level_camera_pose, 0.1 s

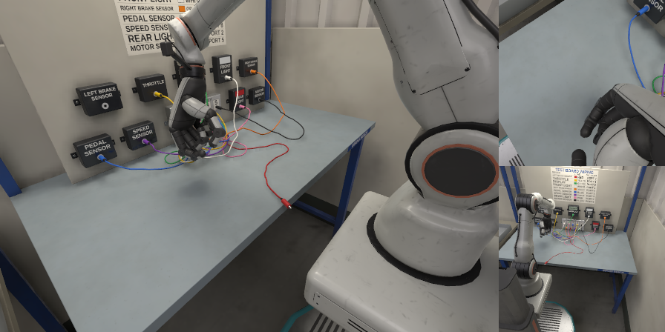R -104 290 551, 58 68 -45, -72 68 11, 10, tips 25 44 155, 25 89 157, 9 62 105, -14 57 94, -30 55 84. Base. Camera 422, -1 52 86, 100 2 0
R474572388558568455428568511010t500500500i500500500m500500500r500500500l500500500 B500500500

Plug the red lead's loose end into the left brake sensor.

R485574386558571460420558487010r500500499
